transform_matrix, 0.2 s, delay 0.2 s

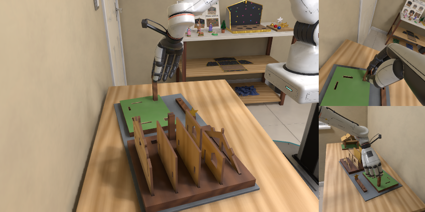R 735 13 138, 30 6 -95, -12 -99 -11, 7, tips 21 50 177, 30 83 179, 6 74 177, -18 73 173, -40 76 155. Base. Camera 833 994 533, -10 -87 -48, -99 13 -4
matrix: 0.945 -0.125 0.302 0.735 -0.151 -0.986 0.064 0.013 0.290 -0.106 -0.951 0.138; gripper: 0.007; thumb: 0.021 0.050 0.177; index: 0.030 0.083 0.179; middle: 0.006 0.074 0.177; ring: -0.018 0.073 0.173; little: -0.040 0.076 0.155
base: 0.000 0.000 0.000

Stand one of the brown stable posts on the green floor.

matrix: 0.945 -0.125 0.303 0.735 -0.151 -0.987 0.063 0.013 0.291 -0.105 -0.951 0.128; gripper: 0.000; thumb: 0.023 0.056 0.175; index: 0.029 0.075 0.176
